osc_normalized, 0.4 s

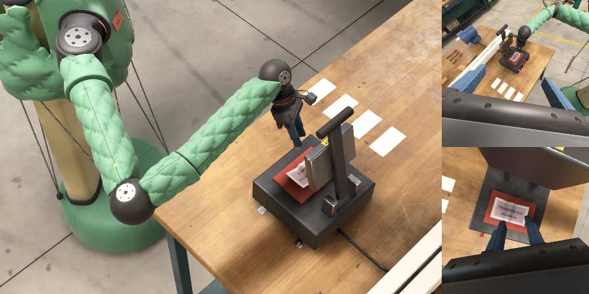R 722 -476 1158, 35 -33 -88, -28 -93 24, 37. L 741 4 1564, -4 -82 -57, -89 28 -35, 110. Camera 586 -1629 2688, -4 59 -81, 100 4 -3

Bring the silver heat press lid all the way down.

[-0.020, -0.072, 0.372, -0.123, 0.157, 0.376, 0.33, -0.003, 0.003, 0.002, 0.000, 0.000, 0.000, -1.00]
